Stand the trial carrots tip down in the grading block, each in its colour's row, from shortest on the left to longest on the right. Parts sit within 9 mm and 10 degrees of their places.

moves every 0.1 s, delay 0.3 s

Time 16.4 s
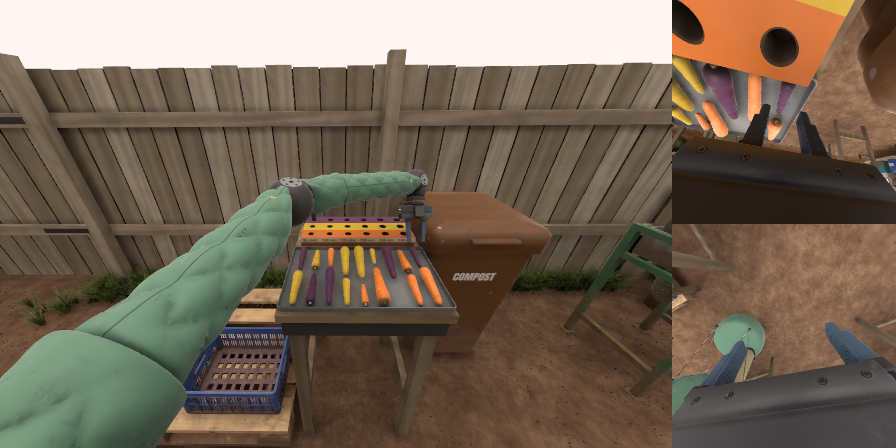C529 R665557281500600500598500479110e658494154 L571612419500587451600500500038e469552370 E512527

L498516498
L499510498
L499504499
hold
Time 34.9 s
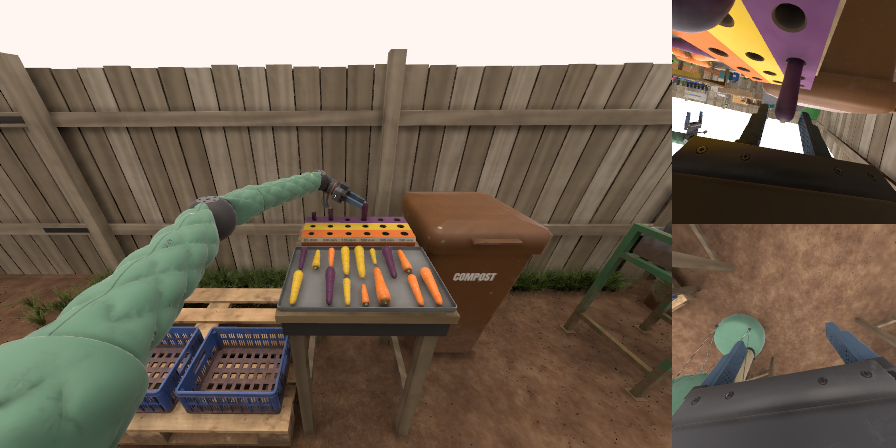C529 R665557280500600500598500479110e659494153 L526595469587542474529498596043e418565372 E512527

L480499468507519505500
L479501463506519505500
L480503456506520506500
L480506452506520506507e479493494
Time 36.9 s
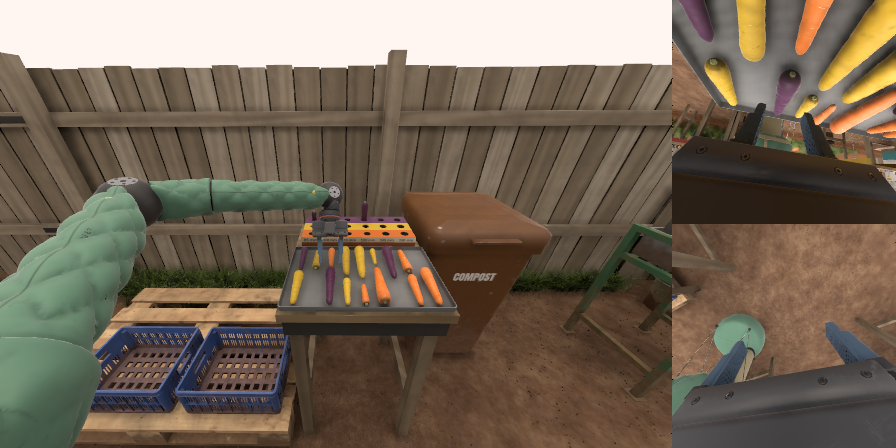C529 R665557281500600500598500479110e659495154 L494611386500581441600500500050e382550361 E512527

hold
L500510499
L500521500
L500527500
L499523500e507510504
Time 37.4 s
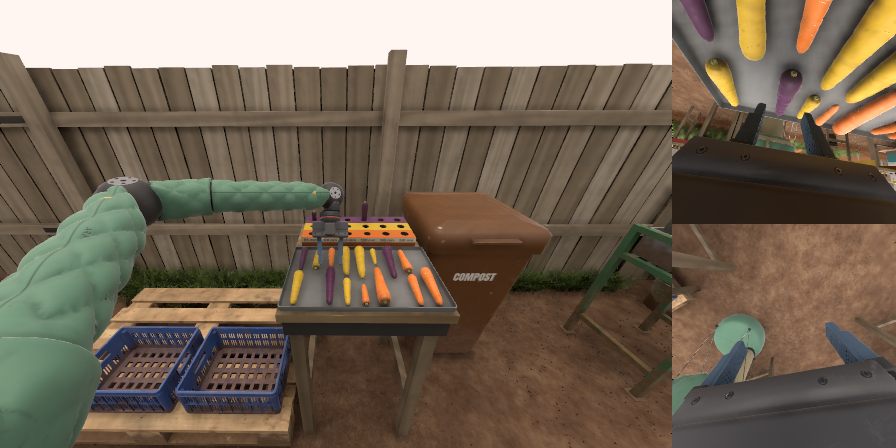C529 R665557281500600500598500479110e659494154 L494611386500581441600500499050e382549361 E512527

L499518499
L499510499500500499500
L499505499
hold
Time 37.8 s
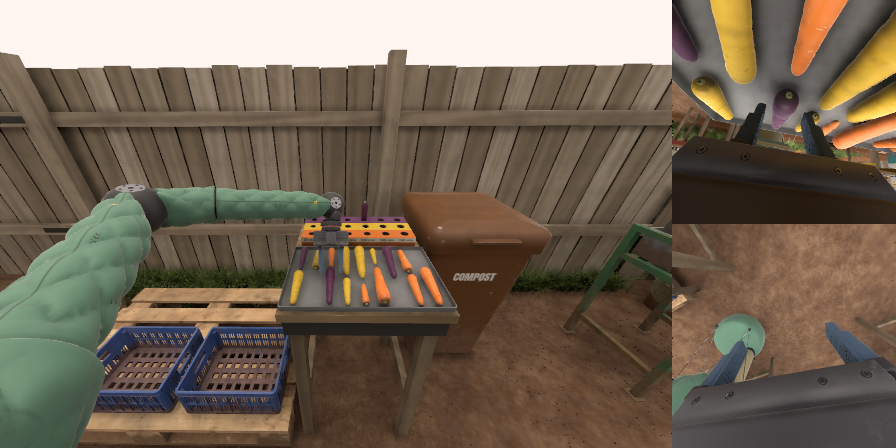C529 R665557281500600500598500479110e659494154 L494622386499581441600500499050e383554361 E512527

hold
L499499499500500500495
hold
L499499499500500500495
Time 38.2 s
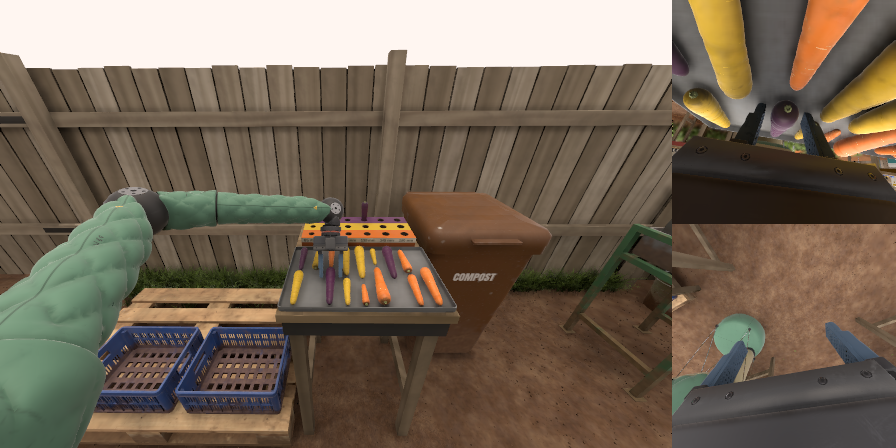C529 R665557281500600500598500479110e659495154 L494624386500581441600499499050e383556362 E512527

hold
L499498500500500500495
hold
L499498499500500500495
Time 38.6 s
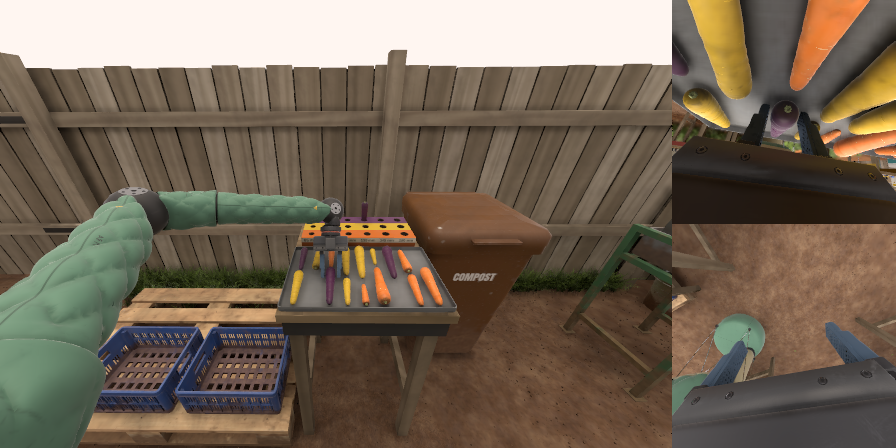C529 R665557281500600500598500479110e659495154 L494624386500581441600500499040e383556362 E512527

L499499499
L499499499500500500495
hold
L499499499500500500495
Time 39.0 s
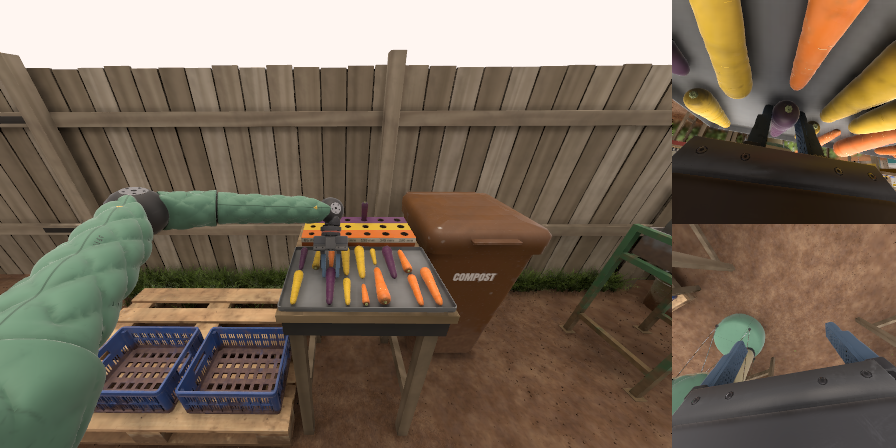C529 R665557281500600500598500479110e659495154 L494624386500581441600500499032e383556362 E512527

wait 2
L503487504501500500500
L507475511502500500500
L514467522508500500500
L519469529515500500500e522477507
L522471535519500500500e524475507
L523474536520500499500e523478506
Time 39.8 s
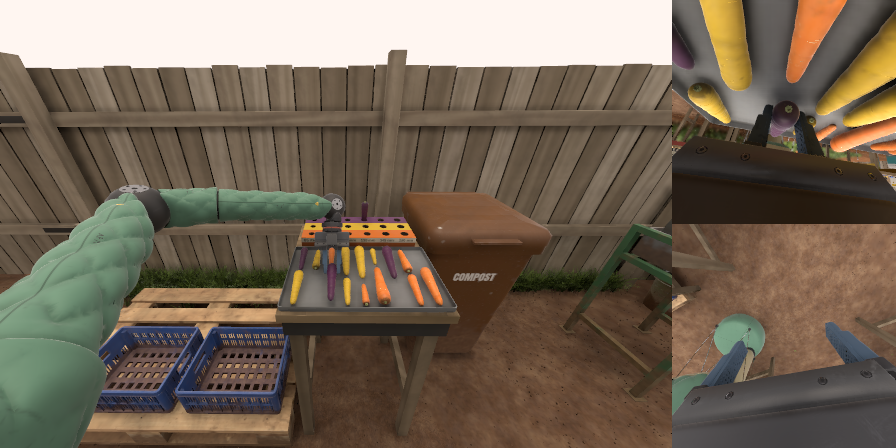C529 R665557281500600500598500479110e660495154 L495619388500581442600500500031e385554362 E512527

L524476540521500499500e527480507
L525477542521500500500e530481507
L527476544521500500500e533481507
L529475546521500500500e534481506
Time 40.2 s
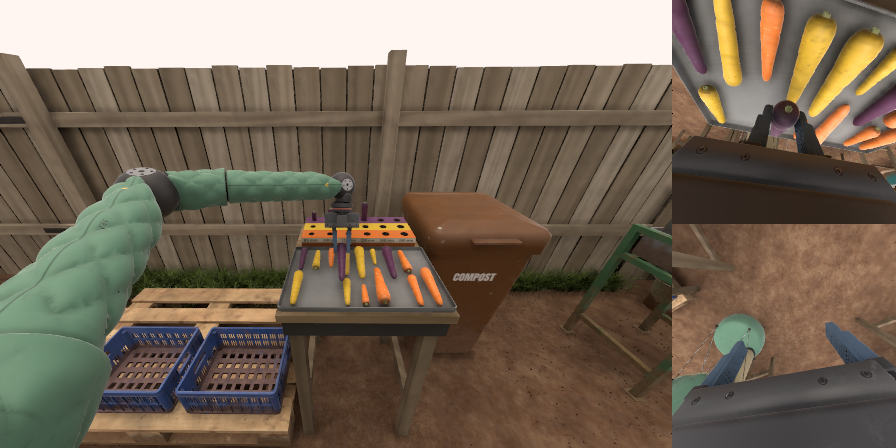C529 R665557281500600500598500479110e659495154 L505607404500594466600500499031e394542365 E512527

L530476547521500499500e536483506
L529478547521500499500e537486506
L530478548521500500500e538488505
L529479547521500500500e539489505
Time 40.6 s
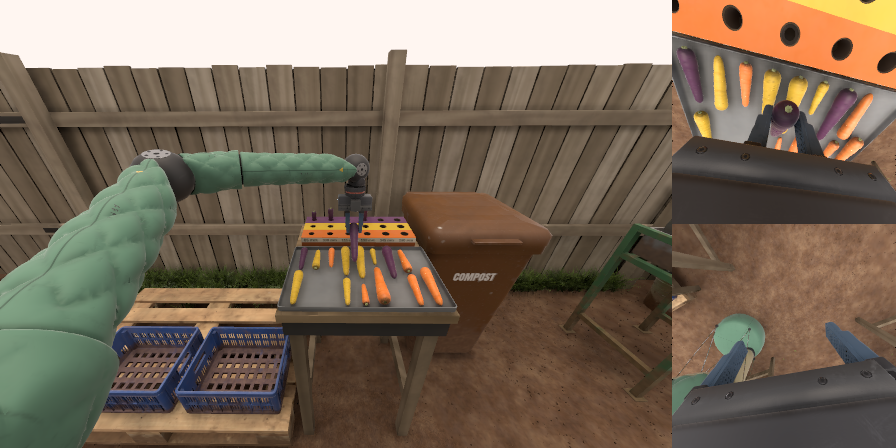C529 R665557281500600500598500479110e659494154 L515599420500600490600500499031e403535366 E512527

L528480545521500500500
L528481545522500499500
L526483542522500499500
L524484539521500500500
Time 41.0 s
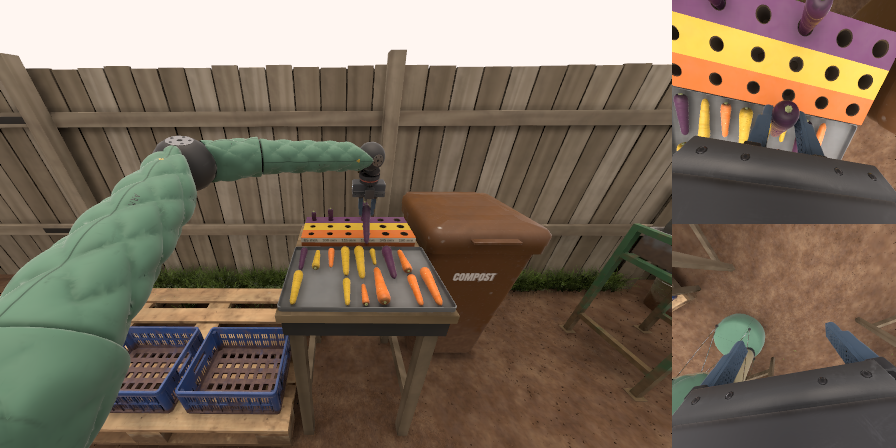C529 R665557281500600500598500479110e659494154 L527591439500598518600500499031e417529368 E512527

L522486536521500500500
L519488532521500500500
L515491528521500499500
L513493522520501499500
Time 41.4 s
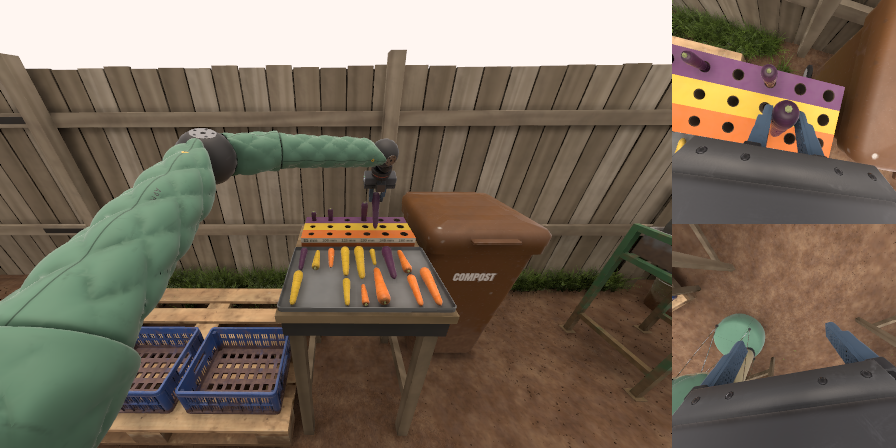C529 R665557281500600500598500479110e659494154 L539584457500589546600500500031e429525368 E512527

L508498516517501500500
L505501510513500500500
L501501504507500500500
L499500501
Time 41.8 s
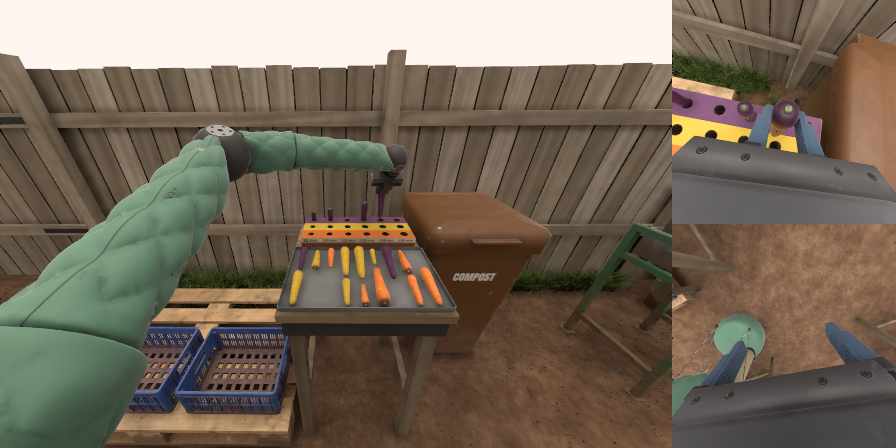C529 R665557281500600500598500479110e659494154 L546581469500572569600500499031e436524368 E512527

hold
L499499499
L499500499
L499507499501499499500
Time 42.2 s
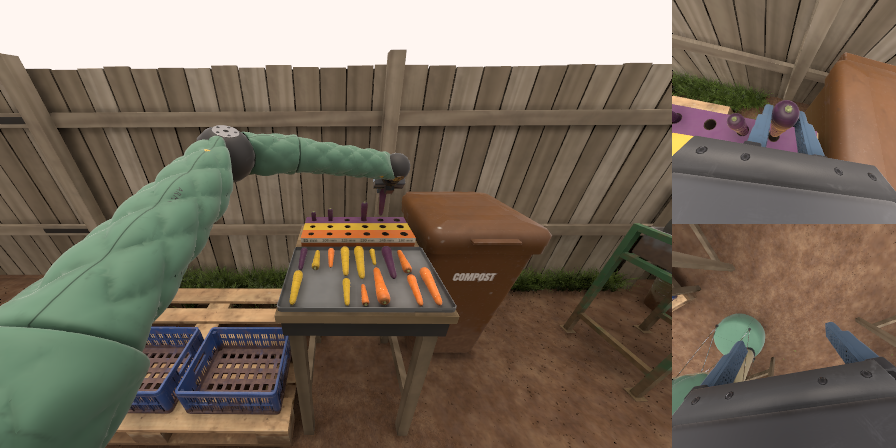C529 R665557281500600500598500479110e659494154 L547581472500564577600501499031e437524368 E512527

L498517499
L498525499
L498527499e510515504
L498524499
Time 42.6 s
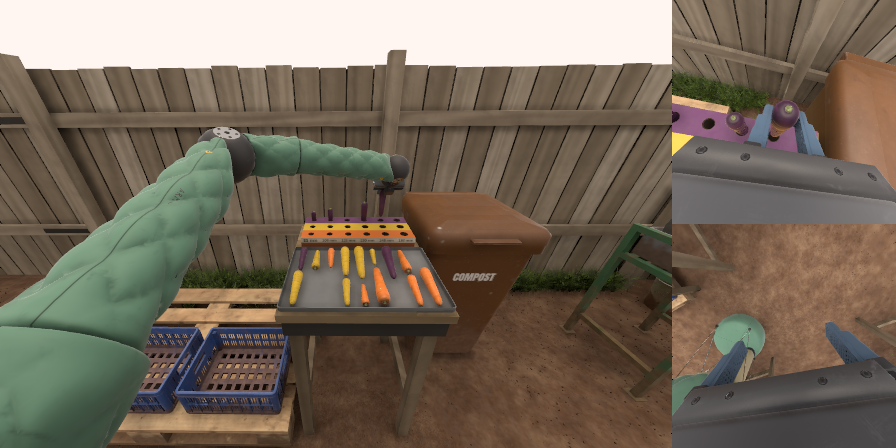C529 R665557281500600500598500479110e659494154 L548584472500563577600500500031e437525369 E512527

L499518499
L499511499
L499506499500500500515
hold
